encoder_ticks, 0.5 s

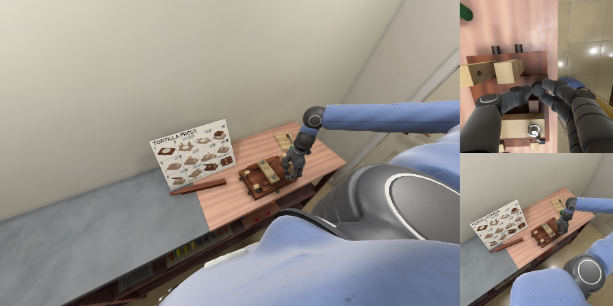R joints 92 96 -116 130 -72 -15 -46, 376 -569 981, 0 0 -100, -98 21 0, 17, tips 0 -20 176, 15 20 178, -15 20 178. Torso joints 890. Base. Head -30 49. Camera 120 -50 1702, 57 -32 -75, -50 -87 -1
3098,3141,732,3532,1230,1874,1523,17,0,-20,176,15,20,178,-15,20,178,890,0,0,2048,1709,2602

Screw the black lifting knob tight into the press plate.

3106,3137,723,3534,1227,1874,1019,25,0,-23,176,15,24,178,-15,24,178,889,0,0,2048,1709,2602
